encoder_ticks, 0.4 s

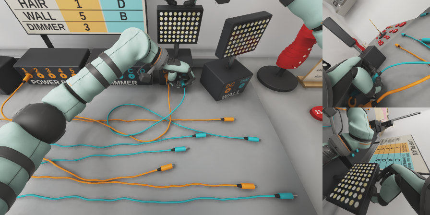R joints 109 44 -52 71 99 -78 -13, 717 -54 1040, 56 -15 -82, 27 96 1, 8, tips 13 25 90, 15 54 91, 5 37 62. L joints 85 24 -41 66 113 -76 -15, 615 -77 837, -4 -26 -96, -13 96 -25, 0, tips 16 -29 90, 16 -47 92, 6 -38 53. Torso joints 112. Base. Head 0 34. Camera 243 -1 1203, 61 0 -79, 0 -100 0
3288,2546,1460,2851,3178,1156,1905,8,13,25,90,15,54,91,5,37,62,3013,2325,1579,2804,3336,1180,1875,0,16,-29,90,16,-47,92,6,-38,53,112,0,0,2048,2047,2434

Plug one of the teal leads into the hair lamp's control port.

3284,2544,1458,2851,3174,1158,1902,9,16,25,91,15,55,93,5,37,62,3027,2310,1582,2773,3332,1181,1853,0,19,-51,76,20,-27,77,6,-38,53,112,0,0,2048,2045,2432
